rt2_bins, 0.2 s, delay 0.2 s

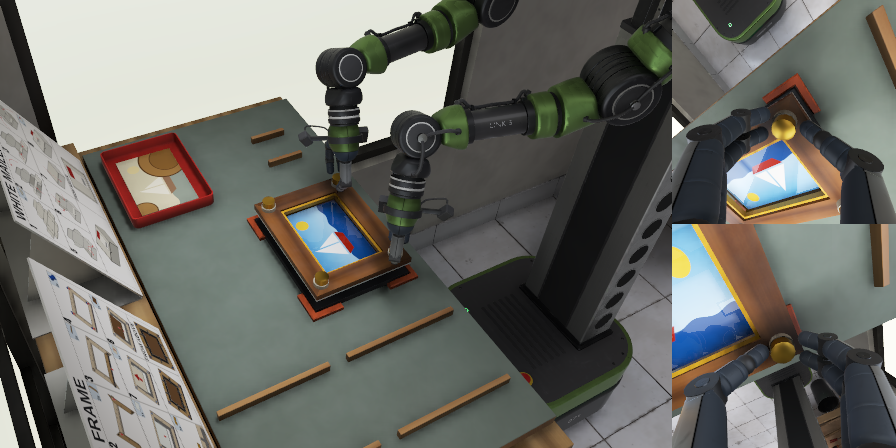R 619 -149 957, -5 -15 -99, -29 -94 16, 30, tips 0 -24 145, 12 23 147, -12 23 147. L 618 69 958, -10 -12 -99, 64 75 -15, 31, tips 0 25 146, 12 -22 146, -12 -23 146. Base. Camera 1181 753 1886, -37 -60 -71, -87 49 5

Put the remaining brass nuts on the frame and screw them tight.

0 127 128 128 128 128 217 191 128 128 128 128 128 128 128 128 128 128 128 128 128 127 221 192 128 128 128 128 128 128 128 128 128 128 128 128
